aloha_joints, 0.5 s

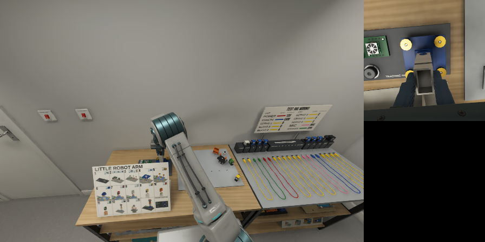R joints -29 49 -12 85 12 47 18, 607 217 166, 0 0 -100, -9 -100 0, 26. Torso joints 589. Base. Camera 10 139 858, 82 -10 -57, -12 -99 0
[-0.510, 0.857, -0.205, 1.483, 0.211, 0.826, 0.319, 0.23, 0.589, 0.000, 0.000, 0.000]

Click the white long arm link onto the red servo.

[-0.512, 0.850, -0.207, 1.482, 0.209, 0.838, 0.323, 0.37, 0.589, 0.000, 0.000, 0.000]
